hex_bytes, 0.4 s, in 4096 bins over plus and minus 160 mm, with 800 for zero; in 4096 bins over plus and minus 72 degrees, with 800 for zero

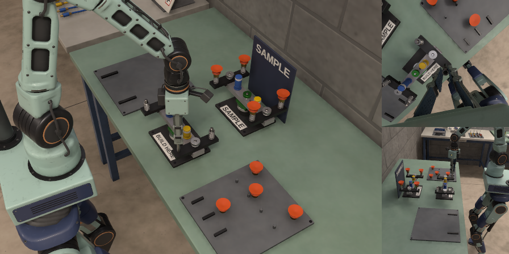R -39 914 862, 0 100 0, 0 0 -100, 18. Base. Camera 1935, 0 72 70, 100 0 0

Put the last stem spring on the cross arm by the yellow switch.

7FB7F895E800800800E4F800800800
